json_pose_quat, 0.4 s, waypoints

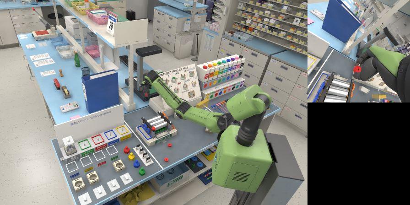R 554 -582 348, -15 -9 -99, 54 -84 -1, 20, tips 15 29 125, 25 62 126, 6 64 125, -11 43 55. Base. Camera 326 689 1209, 11 -80 -58, -98 -18 5
{"arm": {"position": [0.554, -0.582, 0.348], "rotation": [0.021, 0.957, 0.278, -0.083], "gripper": 0.020, "thumb": [0.015, 0.029, 0.125], "index": [0.025, 0.062, 0.126], "middle": [0.006, 0.064, 0.125], "ring": [-0.011, 0.043, 0.055]}, "base": [0.000, 0.000, 0.000]}

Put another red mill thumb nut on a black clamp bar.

{"arm": {"position": [0.581, -0.580, 0.196], "rotation": [0.025, 0.950, 0.301, -0.079], "gripper": 0.005, "thumb": [0.016, 0.041, 0.122], "index": [0.024, 0.056, 0.124], "middle": [0.006, 0.060, 0.123]}, "base": [0.000, 0.000, 0.001]}
